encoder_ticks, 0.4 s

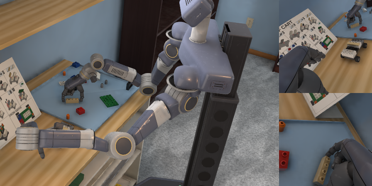R joints 33 30 -41 90 24 -74 -5, 561 -183 22, 1 0 -100, 96 29 1, 48, tips 15 4 124, 15 90 125, 7 43 75, -10 40 66, -21 39 60. L joints 42 73 -38 33 90 -101 -67, 583 336 170, -11 -34 -94, -50 83 -24, 96, tips 15 12 123, 21 -106 124, 4 -106 125, -13 -107 122, -28 -104 102. Torso joints 487. Base. Camera 258 1388 1098, -1 -85 -53, -99 -5 11
2424,2388,1581,3069,2318,1205,1992,48,15,4,124,15,90,125,7,43,75,-10,40,66,-21,39,60,2522,2884,1621,2422,3076,896,1284,96,15,12,123,21,-106,124,4,-106,125,-13,-107,122,-28,-104,102,487,0,0,2048

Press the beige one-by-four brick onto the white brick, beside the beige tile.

2425,2385,1581,3069,2317,1209,1990,42,15,8,119,15,85,118,7,44,74,-10,40,66,-21,39,60,2522,2884,1621,2422,3076,896,1284,96,15,12,123,21,-106,124,4,-106,125,-13,-107,122,-28,-104,102,487,0,0,2048
